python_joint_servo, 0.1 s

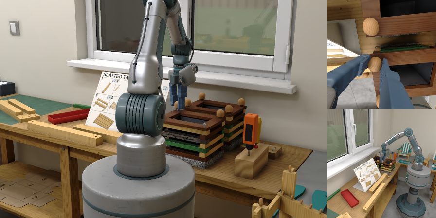R joints 3 25 104 0 51 -141, 555 -28 191, -1 0 -100, -67 -74 1, 29. Torso joints 133. Base. Camera -1130 -325 647, 94 21 -27, 22 -98 0
arm.servo_j([0.053, 0.445, 1.814, 0.001, 0.891, -2.456])
arm.gripper.move(0.029)
torso.move(0.133)
base.move(0.000, 0.000, 0.000)

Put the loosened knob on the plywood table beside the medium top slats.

arm.servo_j([0.053, 0.453, 1.801, -0.007, 0.895, -2.778])
arm.gripper.move(0.018)
